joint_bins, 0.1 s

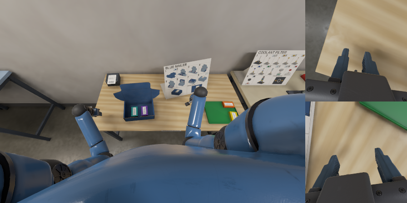R joints 26 1 111 -10 -98 34, 430 -427 95, 14 -27 -95, -88 -47 0, 74. L joints 23 2 108 6 -94 -20, 477 357 78, 29 1 -96, 2 -100 0, 30. Torso joints 717. Base. Head -10 60. Camera 96 -12 826, 49 -9 -87, -18 -98 0

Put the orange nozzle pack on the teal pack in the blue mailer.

138 134 119 128 131 129 200 128 128 128 128 128 128 82 128 128 128 128 128 128
